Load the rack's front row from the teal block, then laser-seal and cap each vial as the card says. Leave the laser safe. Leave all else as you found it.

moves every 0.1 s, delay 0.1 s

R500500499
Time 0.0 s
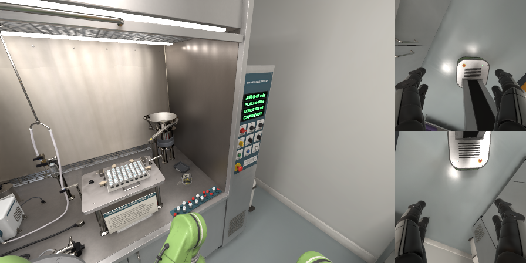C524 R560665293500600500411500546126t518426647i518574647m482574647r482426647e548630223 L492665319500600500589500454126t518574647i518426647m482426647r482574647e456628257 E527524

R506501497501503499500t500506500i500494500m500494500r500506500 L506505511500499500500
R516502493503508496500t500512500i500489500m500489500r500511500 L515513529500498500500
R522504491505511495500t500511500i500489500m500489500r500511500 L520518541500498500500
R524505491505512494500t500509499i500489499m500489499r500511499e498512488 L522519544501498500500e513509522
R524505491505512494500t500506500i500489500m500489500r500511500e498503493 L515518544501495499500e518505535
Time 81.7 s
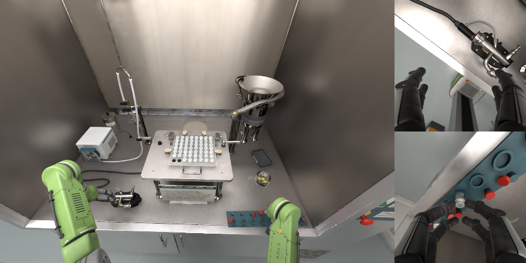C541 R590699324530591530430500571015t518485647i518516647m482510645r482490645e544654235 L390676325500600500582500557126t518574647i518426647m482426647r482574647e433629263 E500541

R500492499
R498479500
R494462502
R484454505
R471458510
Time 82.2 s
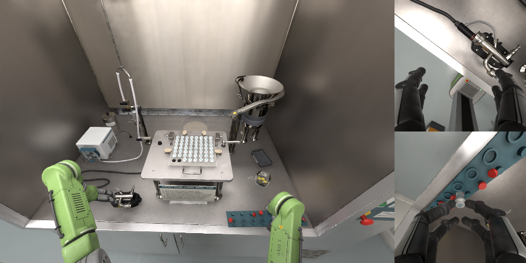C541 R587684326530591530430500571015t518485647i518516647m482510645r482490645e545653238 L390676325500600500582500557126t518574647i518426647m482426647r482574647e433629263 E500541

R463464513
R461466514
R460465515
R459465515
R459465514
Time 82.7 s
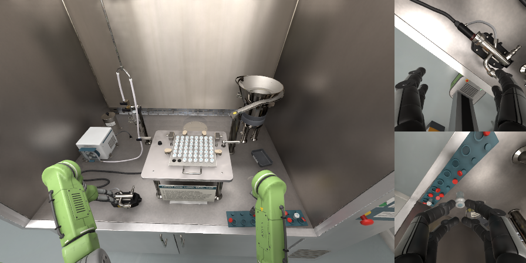C541 R566665333531590530430500571015t518485647i518516647m482510645r482490645e547650250 L390676325500600500582500557126t518574647i518426647m482426647r482574647e433629263 E500541

R459465514
R459466514
R460466515
R459468515
R457471516
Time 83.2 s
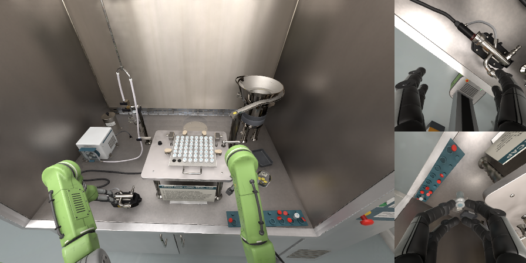C541 R543647342530591529430501571015t518485647i518516647m482510645r482490645e541636264 L390676325500600500582500557126t518574647i518426647m482426647r482574647e434629263 E500541

R456474517
R455477519
R455481520
R453485521
R452489523
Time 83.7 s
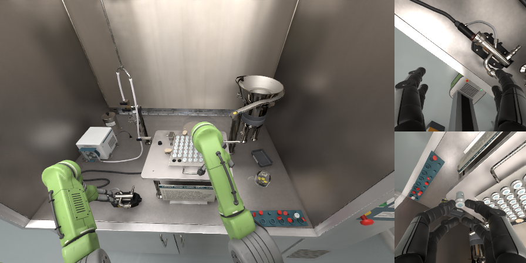C541 R518636353531591529430501571015t518485647i518516647m482510645r482490645e529619277 L390676325500600500582500557126t518574647i518426647m482426647r482574647e434629263 E500541

R453493524
R453496524
R452498524
R453499524
R454501524
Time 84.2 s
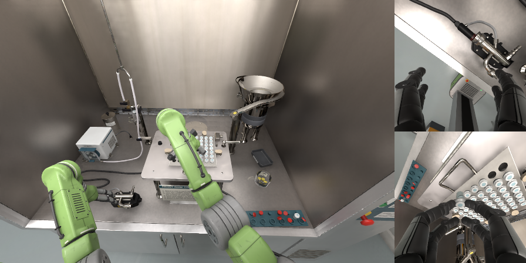C541 R492634367531591528430502571015t518485647i518516647m482510645r482490645e512612292 L390676324500600500582500557126t518574647i518426647m482426647r482574647e434629263 E500541

R462509520
R475521513
R488523506
R497514501
R501506499
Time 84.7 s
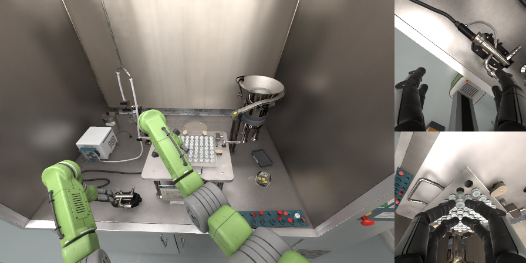C541 R480642373531591529430501571015t518485647i518516647m482510645r482490645e505612297 L390676324500600500582500557126t518574647i518426647m482426647r482574647e434629262 E500541

hold
hold
hold
R501500499
hold
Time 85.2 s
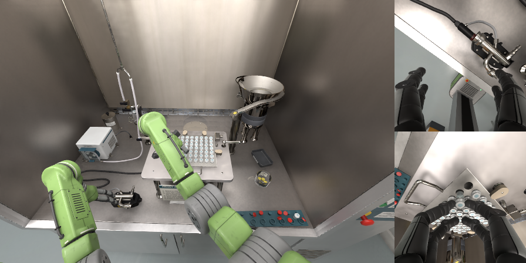C541 R479643374530591530430500571015t518485647i518516647m482510645r482490645e505613297 L390676324500600500582499557126t518574647i518426647m482426647r482574647e434629263 E500541

hold
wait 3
R502499498
hold
hold
hold
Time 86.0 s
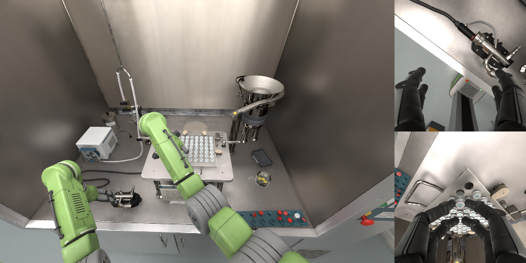C541 R480643373530591530430500571015t518485647i518516647m482510645r482490645e505613297 L390676324500600500582500557126t518574647i518426647m482426647r482574647e434629263 E500541

R502499499
R502500500
R502501500
R501502499
R501504498
R501505498
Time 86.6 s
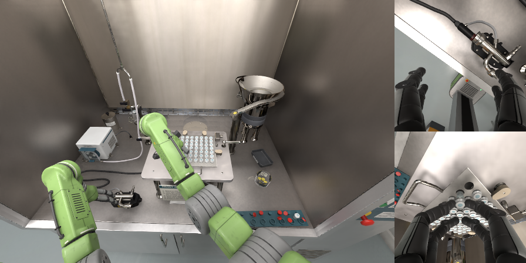C541 R480644374530591530430500571015t518485647i518516647m482510645r482490645e505614297 L390676324500600500582500557126t518574647i518426647m482426647r482574647e434629263 E500541

hold
hold
hold
R501505499
R501510499
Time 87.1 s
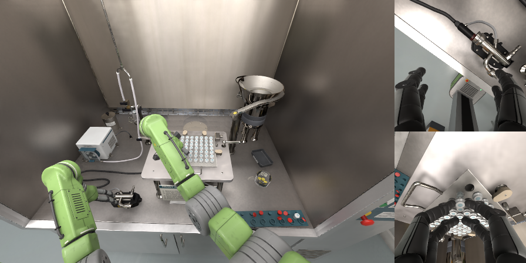C541 R480646374530591530430500571015t518485647i518516647m482510645r482490645e505615297 L390676324500600500582500557126t518574647i518426647m482426647r482574647e434629263 E500541

R501508498
R501503499
R501501499
hold
hold
R502500498t500502499i500497499
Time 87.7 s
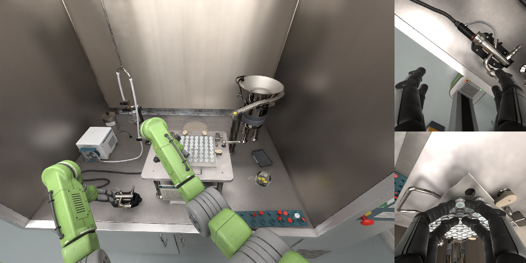C541 R480649374530591530430500571015t518485647i518516647m482510645r482490645e506616297 L390676324500600500582500557126t518574647i518426647m482426647r482574647e434629263 E500541

Rt500499500i500499500
Ri500501500m500501500r500499500
R501498499t500498500i500502500m500502500r500498500
R501496499t500498500i500503500m500503500r500497500
R503492498t500497500i500503500m500504500r500496500
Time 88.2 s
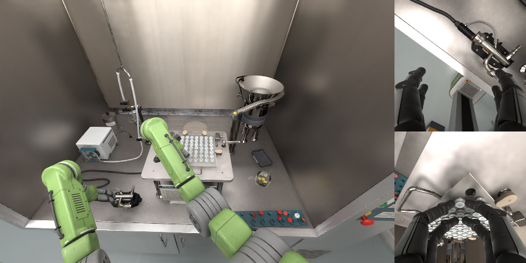C541 R480648374530591530430500571020t518482647i518518647m482511645r482489645e506616297 L390676324500600500582500557126t518574647i518426647m482426647r482574647e434629263 E500541

R515484493t500495500i500505500m500509501r500491501
R529478488m500509502r500491502
R540484483
R548493481i500501500m500504501r500496501
R550499480m500502500
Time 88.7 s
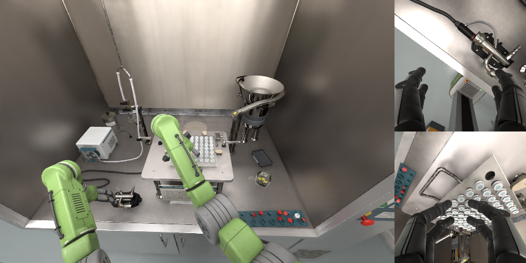C541 R496641367529591530429499571029t518477647i518523647m482521646r482479646e515620291 L390676324501600500582499557126t518574647i518426647m482426647r482574647e434629263 E500541

R550500480m500502500
R550500480r500499500
R550500480
R551500480
R550500480
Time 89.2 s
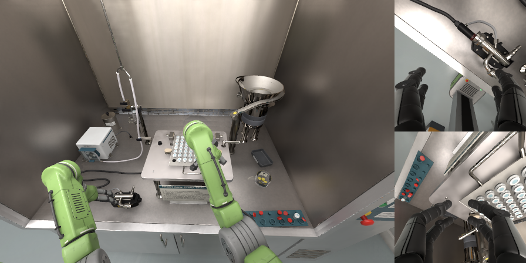C541 R522641357529591530429499571029t518477647i518523647m482522646r482478647e530627279 L390676324501600500582499557126t518574647i518426647m482426647r482574647e434629263 E500541

R551502481
R551504481
R550507482
R550509482
R550512483
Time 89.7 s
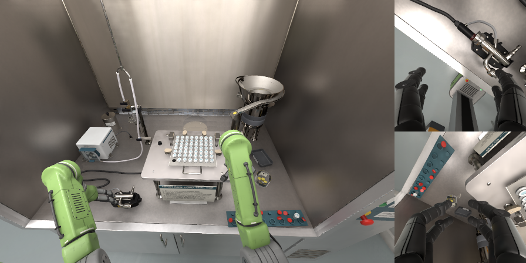C541 R549644347529591530429499571029t518477647i518523647m482522646r482478647e542634268 L390676325501600500582499557126t518574647i518426647m482426647r482574647e433629263 E500541

R549515484
R548518485
R547520486
R545522487
R544525488
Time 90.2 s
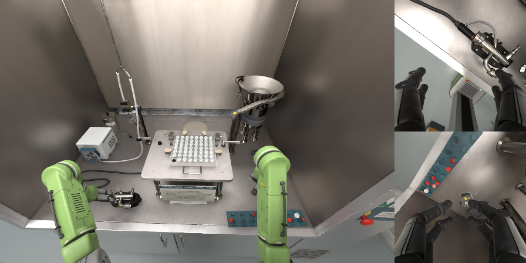C541 R572653340529591530429499571029t518477647i518523647m482522646r482478647e548642261 L390676325500600500582499557126t518574647i518426647m482426647r482574647e433629263 E500541

R543527489
R542528489
R542528489
R542528490
R542529490
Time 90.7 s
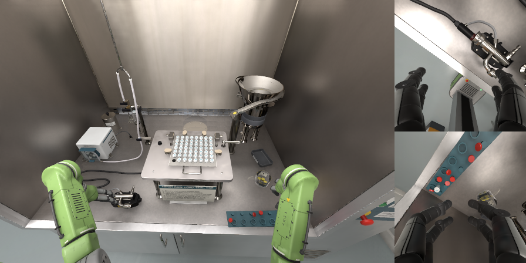C541 R598670334529591529429500571029t518477647i518523647m482522646r482478647e552650253 L390676325500600500582499557126t518574647i518426647m482426647r482574647e433629263 E500541

R542528490
R541529490
R538530491
R528533493
R517533495
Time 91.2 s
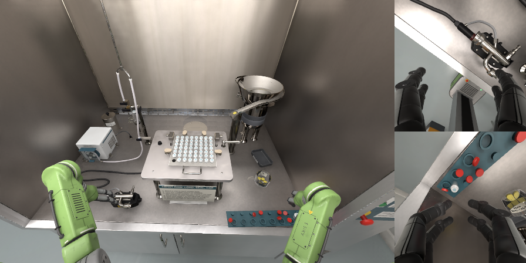C541 R618687329529591530429500571029t518477647i518523647m482522646r482478647e554652252 L390675325500600500582500557126t518574647i518426647m482426647r482574647e433629263 E500541

R508522497
R502509499
hold
hold
hold
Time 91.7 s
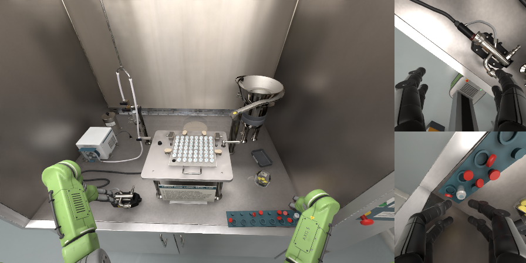C541 R620693329530591530430500571029t518477647i518523647m482522646r482478647e554653251 L390676325500600500582500557126t518574647i518426647m482426647r482574647e433629263 E500541

Re497486497
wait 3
Re497486497
R499500500
Re497486497
Re497486497
Re497486497
Re497486497
hold
hold
R499508499
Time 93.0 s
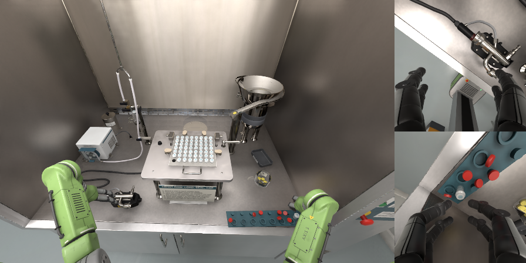C541 R620693329530591530430500571029t518477647i518523647m482522646r482478647e554653251 L390676325500600500582500557126t518574647i518426647m482426647r482574647e433629263 E500541

R499516499
R499514500
R500507500
R500503499
hold
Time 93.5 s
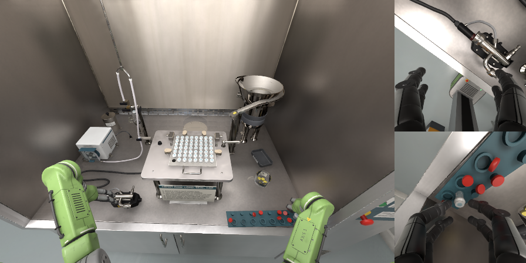C541 R619699329530591530430500571029t518477647i518523647m482522646r482478647e553653251 L390676325500600500582500557126t518574647i518426647m482426647r482574647e433629263 E500541

hold
hold
Rt500506500i500494500m500495500r500505500
Rt500511500i500488500m500489500r500511500
Rt500503499i500495499m500496499r500504499
Rt500504498i500494498m500494498r500506498
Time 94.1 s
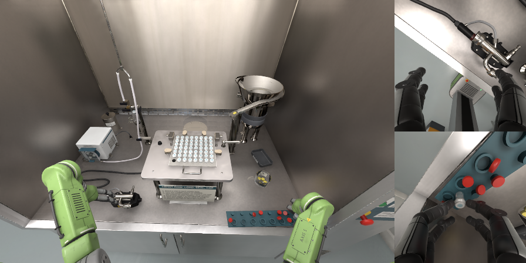C541 R619699329530591530430500571017t518484647i518516647m482515646r482485647e553653250 L390676325500600500582500557126t518574647i518426647m482426647r482574647e433629263 E500541

Rt500505498i500493497m500495498r500506498
Ri500494499
Ri500494499
hold
R500496499i500493498
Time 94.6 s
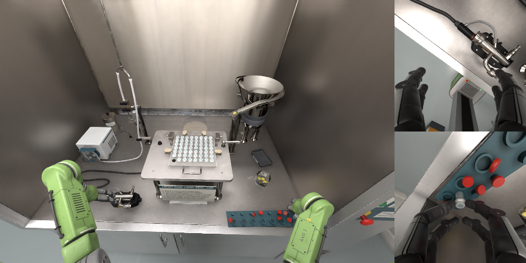C541 R619699329530591530430500571016t518485646i518516647m482511644r482490645e553653250 L390676325500600500582500557126t518574647i518426647m482426647r482574647e433629263 E500541

R500491499
R497480500
R493463501
R483457502
R469462504
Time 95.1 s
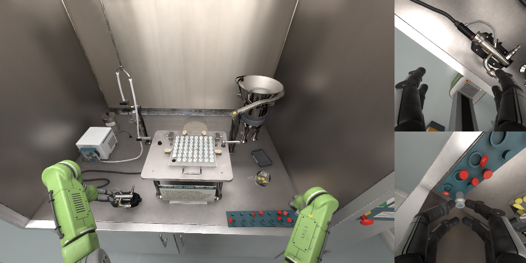C541 R615685330530591530430500571016t518484647i518516647m482511644r482491645e553652251 L390675325500600500582500557126t518574647i518426647m482426647r482574647e433629263 E500541

R459469507500499500500
R456471508
R456471507
R456471507
R456472507
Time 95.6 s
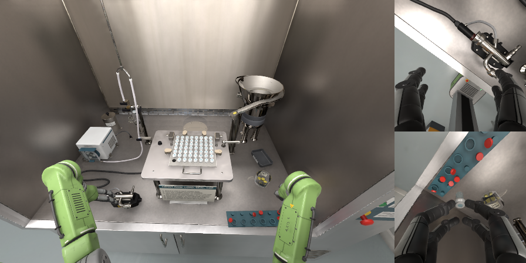C541 R592669334531590530429500570016t518484647i518516647m482511644r482491645e550650252 L390676325500600500582500557126t518574647i518426647m482426647r482574647e433629263 E500541

R456471507
R456471507
R456472508
R456472508
R455471508
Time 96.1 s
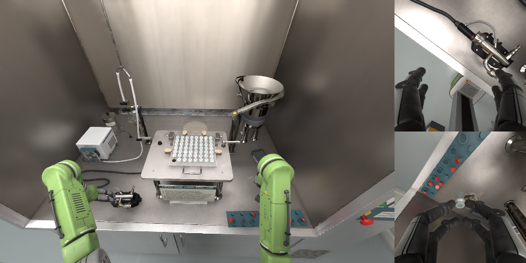C541 R568653338530590530429500570016t518484647i518516647m482511644r482491645e547643258 L390676325500600500582500557126t518574647i518426647m482426647r482574647e433629263 E500541

R455472508
R455474509
R455477510
R454479511
R453482512
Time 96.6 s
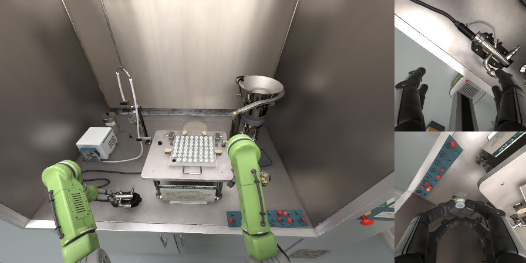C541 R543640344531590530429501571016t518484647i518516647m482511644r482491645e540629266 L390676325500600500582500557126t518574647i518426647m482426647r482574647e434629263 E500541

R453485514
R452488517
R452491518
R452494519
R453496520501500501500
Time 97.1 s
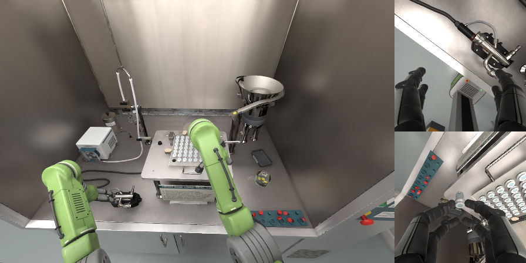C541 R516634354531591529429501571016t518484647i518516647m482511644r482491645e528618277 L390676325500600500582500557126t518574647i518426647m482426647r482574647e434629263 E500541

R453498520
R453499520
R453499521
R453499521
R454500521
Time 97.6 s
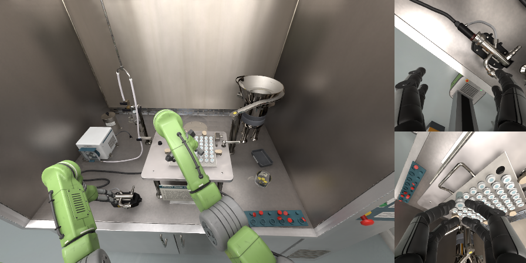C541 R490634366531590529430501571016t518484647i518516647m482511644r482491645e511612291 L390676324500600500582500557126t518574647i518426647m482426647r482574647e434629263 E500541

R454501521
R462508517
R476520511
R489523505
R498514501
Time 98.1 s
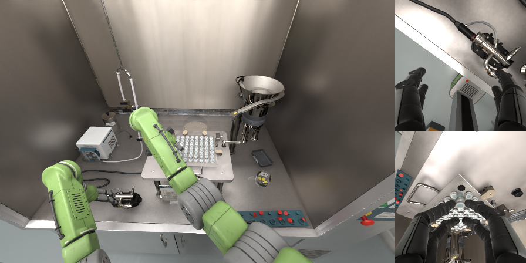C541 R473641374531590529430501571016t518484647i518516647m482511644r482491645e501608298 L390676324500600500582500557126t518574647i518426647m482426647r482574647e435629262 E500541

R502506500
hold
hold
R501500499
Re504485496
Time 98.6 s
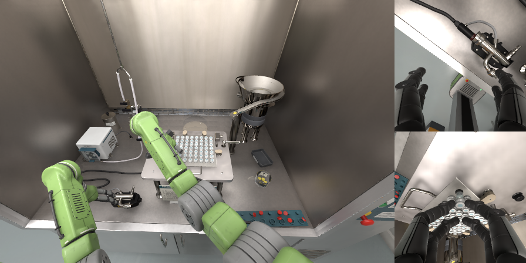C541 R473643374530590530429500571016t518484647i518516647m482511644r482491645e501609298 L390676324500600500582500557126t518574647i518426647m482426647r482574647e434629263 E500541

hold
hold
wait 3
R502499498
hold
R502499498
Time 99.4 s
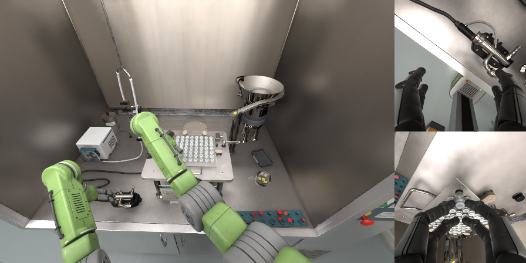C541 R473643374530590530429500571016t518484647i518516647m482511644r482491645e501610298 L390676324500600500582500557126t518574647i518426647m482426647r482574647e434629263 E500541

Re504484496
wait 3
R502500499
R502502499
R502503498
R501503498
R501504499
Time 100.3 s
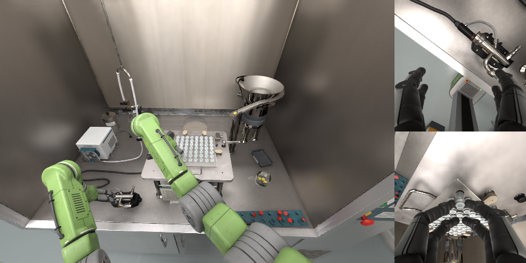C541 R473644374530591530429500571016t518484647i518516647m482511644r482491645e501611298 L390676324500600500582500557126t518574647i518426647m482426647r482574647e434629263 E500541

R501503499
hold
hold
hold
R502504498
R502509498
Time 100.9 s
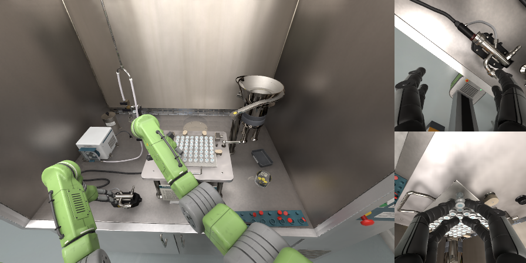C541 R473646374530590530429500571016t518484647i518516647m482511644r482491645e502612297 L390676324500600500582500557126t518574647i518426647m482426647r482574647e434629263 E500541

R502508498
R501503499
R501501499
hold
hold
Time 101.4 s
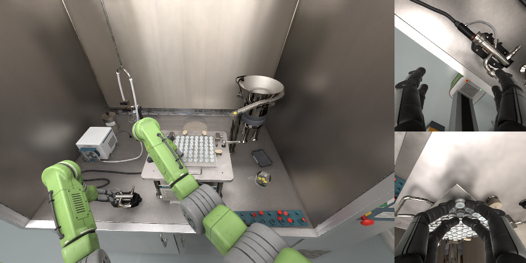C541 R473649374530590530429500571016t518484647i518516647m482511644r482491645e502613297 L390676324500600500582500557126t518574647i518426647m482426647r482574647e434629263 E500541

R501500498t500502500i500496499
R501501498t500499500i500499500
Ri500501500m500501500r500499500
R502499499t500498500i500502500m500502500r500498500
R502497499t500498500i500503500m500503500r500497500
R502491498t500497500i500504500m500504500r500496500
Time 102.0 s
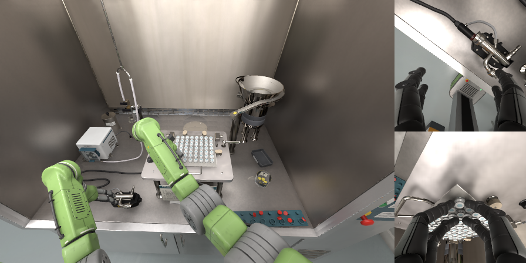C541 R473649374530591530429500571019t518482647i518517647m482512644r482490645e502613297 L390676324500600500582500557126t518574647i518426647m482426647r482574647e434629263 E500541

R509475496t500496500i500506500m500508501r500491501
R519461494502500499500m500508502r500491502
R532464490502500497500i500503500m500507502r500492502
R543472486503500496500
R549477485503501496500
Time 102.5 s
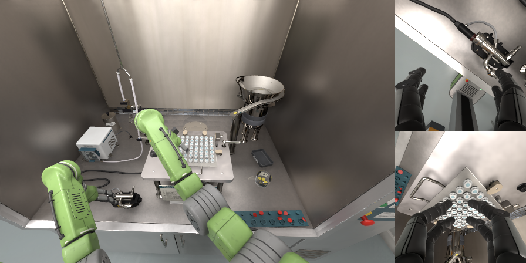C541 R483634371532589533429499570029t518478647i518523647m482521646r482480646e508613294 L390676324501600500582499557126t518574647i518426647m482426647r482574647e434629263 E500541

R547479486502501496500
R530487491501501497500m500501500r500499500
R512494496
hold
hold
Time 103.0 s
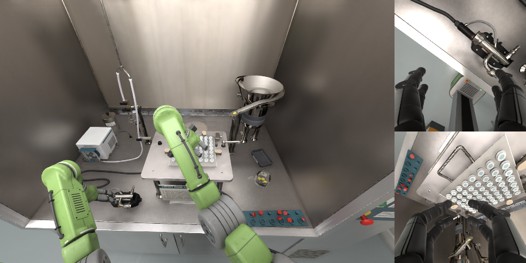C541 R498627366535587536429499571029t518478647i518523647m482522647r482478647e513614290 L390676325500600500582500557126t518574647i518426647m482426647r482574647e433629263 E500541

hold
hold
hold
hold
E498499
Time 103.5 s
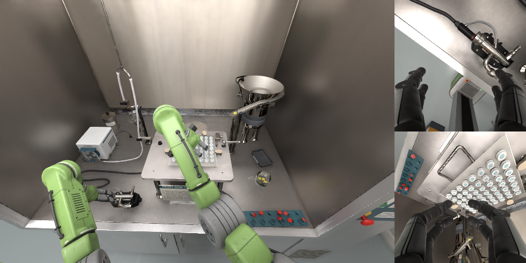C541 R499627366536587535429500571029t518478647i518523647m482522647r482478647e514613290 L390676324500600500582500557126t518574647i518426647m482426647r482574647e434629263 E500541

E481491
E454478
E429467
E423463
E439471
